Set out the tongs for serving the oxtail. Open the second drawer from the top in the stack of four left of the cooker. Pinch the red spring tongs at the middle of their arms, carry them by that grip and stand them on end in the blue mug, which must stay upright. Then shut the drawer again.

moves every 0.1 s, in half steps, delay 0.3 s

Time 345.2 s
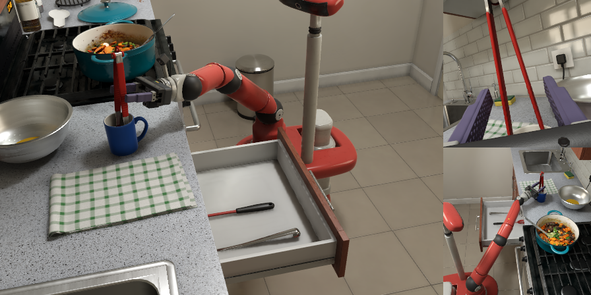C534 R429641525428471436434500575062e497688641

R546496533497500494500
R560508532497498488500
R572518531494498483497
R583532523491496475500e534472537
R588542517488496467497e533476529
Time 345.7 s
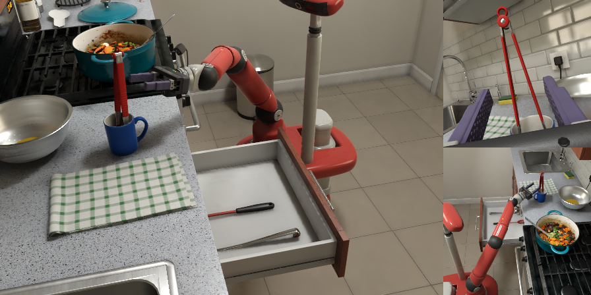C534 R440639533428473437434503575062e501679651

R588546511486496465500e532482517
R585548503486496465500e527488507
R580550499488498465500e520494500
R582548499488500465496e517496494
R584546499486500465500e517500490
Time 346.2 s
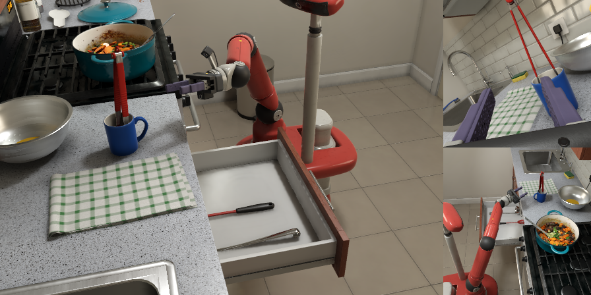C534 R462650538425486436435528570056e511670662

R582548499486500465500e515502486
R581550501486502465500e512504483
R581548501486504465496e510504479
R583548501486504465500e509506475
R583548501486506465500
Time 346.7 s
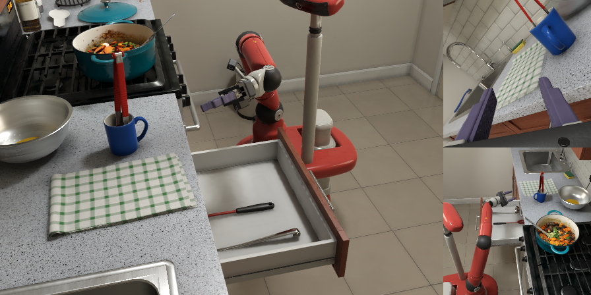C534 R485664537423503436448556565052e517669661

R583546503486506467500
R583546505486508467496
R581548507486508467500
R581548505488510467500
R581548507488512467500e511518457
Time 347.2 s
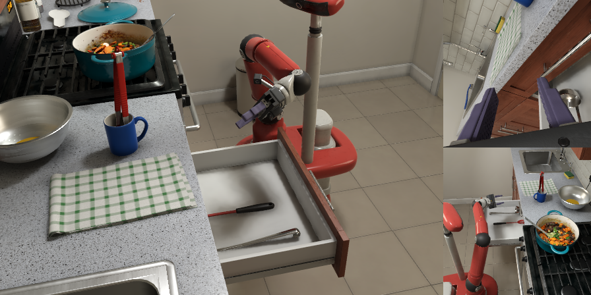C534 R507677537424520439473577558044e521670656

R581550509486512467497e512518459
R580550512486512467500e516518460
R580550512488512467500
R578552512488514467500
R578554512489516469496
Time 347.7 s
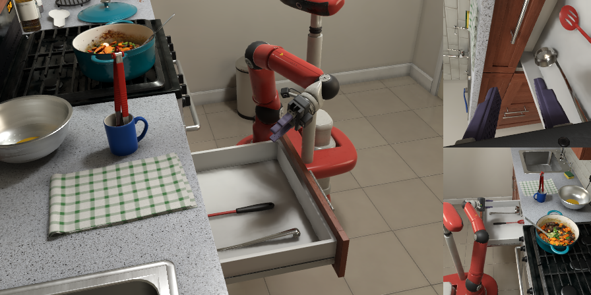C534 R532692540427538443508588548041e526674646

R576558514489518469500
R572560514489518469500
R568562515489518469500e520528460
R566566515491520471496
R560576516491520471500
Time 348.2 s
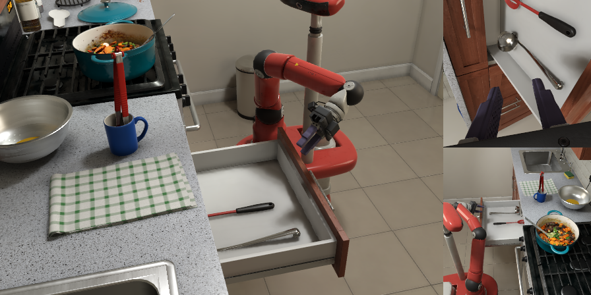C534 R551706542432551448537586536037e531678638

R554582516491518473500
R539584512494514479500
R527584509496510484497e501528468
R510576503497508490500e495528470
R498564498497506494500e493524475
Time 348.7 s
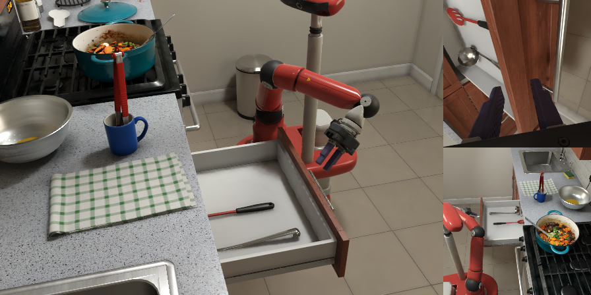C534 R568727546438564455563575520033e536684630

R487550491
R476540484500500498500
R476530484
R481518488
R489508495
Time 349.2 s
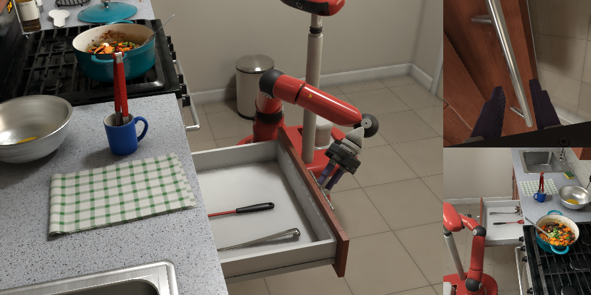C534 R568746545440567457569571514030e534691623

hold
hold
R500498500500500500470
hold
hold
R498498502
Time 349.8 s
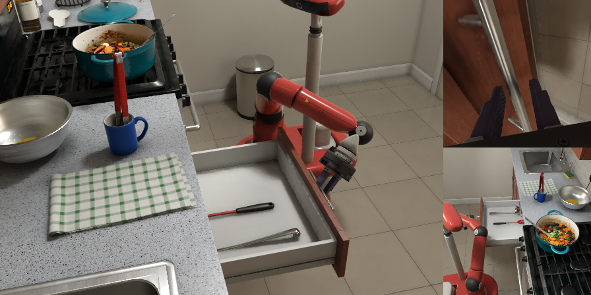C534 R565749543440568457569571515030e533691622

hold
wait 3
R482500500
R463500496
R437500491
R418500487e455498509
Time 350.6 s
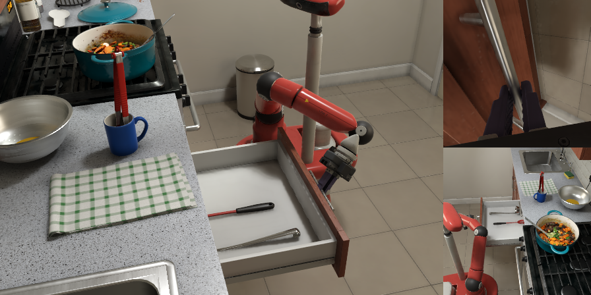C534 R565749543441568456570570514012e533691622

R402500484e445498512
R393500481e445498516
R391500481e448498518
R391500481e450502517
R389500482e451504515
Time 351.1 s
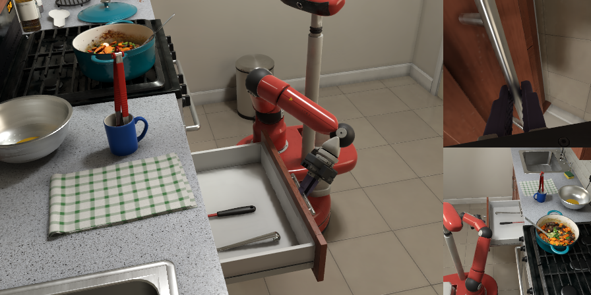C534 R547749539441568456570570515012e524689626

R389500482e453506515
R389500482e455508513
R389500482e457510511
R389500482e457512509
R391500481e458516506
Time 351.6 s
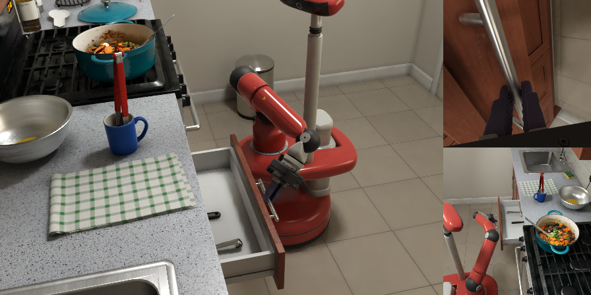C534 R517749533441568456570570515012e508689632

R393500481e460520504
R395500481
R402500482
R412500485
R424500488
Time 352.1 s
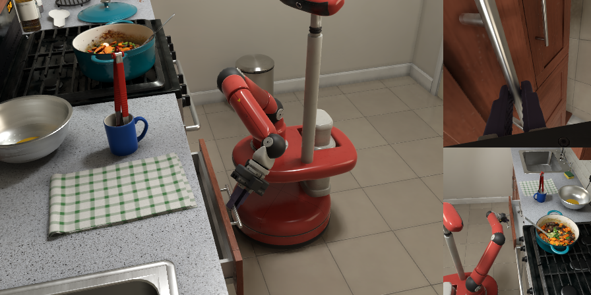C534 R490749527441568456570570515012e497692635

R434500489e475524495
R445500492
R455500493
R465500496
R475500497
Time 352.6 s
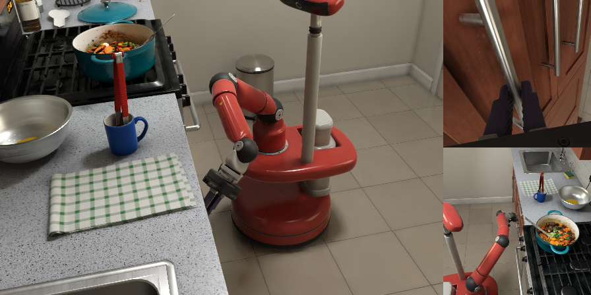C534 R471749524441568457570570514012e491697635

R488500499
hold
hold
R496500502500500500518
hold
R498500502
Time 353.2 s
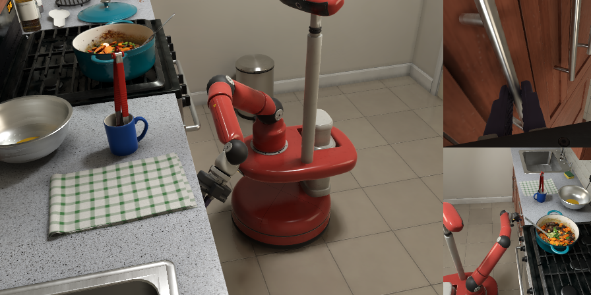C534 R466749523441568457570570514012e490698634

hold
R513486507
R526470517
R543458528500500500511
R556456530e518472516
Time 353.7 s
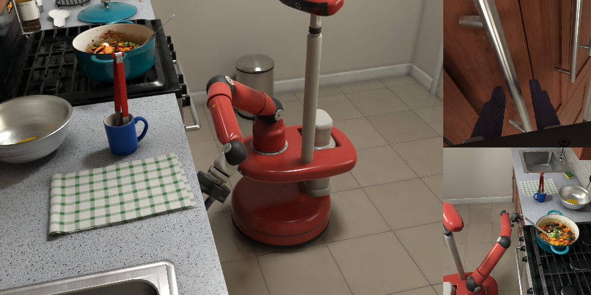C534 R465749523441568457570570514030e490698635

R561464526500500500514
R559472522
R554476518500500500508
R546480515
R529488511
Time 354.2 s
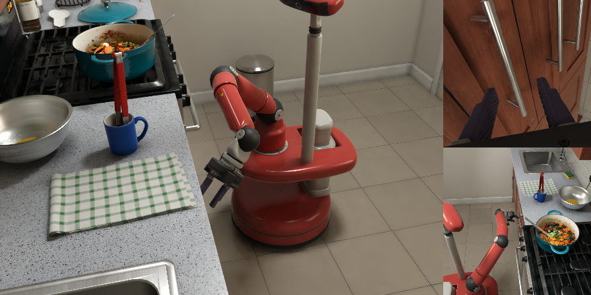C534 R478740529441568456570570514052e495689640

R513494505
hold
hold
hold
hold
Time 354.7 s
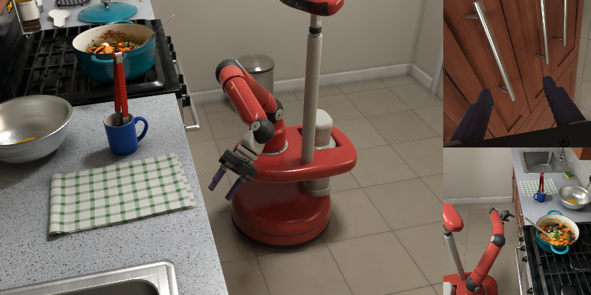C534 R486736532441568457570570514060e498687641

R500498502
R500498500
hold
hold
R500498502
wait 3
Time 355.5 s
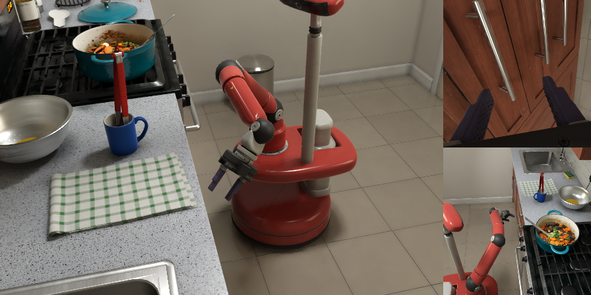C534 R486736531441568457570570514060e498687641

hold
hold
hold
hold
hold
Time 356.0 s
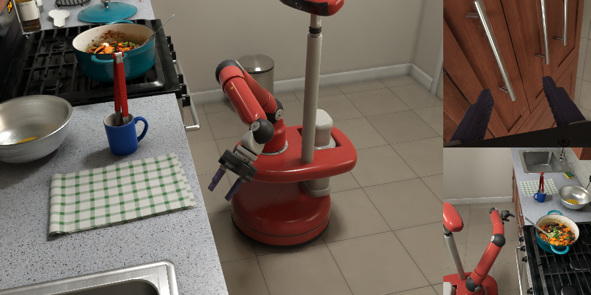C534 R486736531441568457570570514060e498687641

done
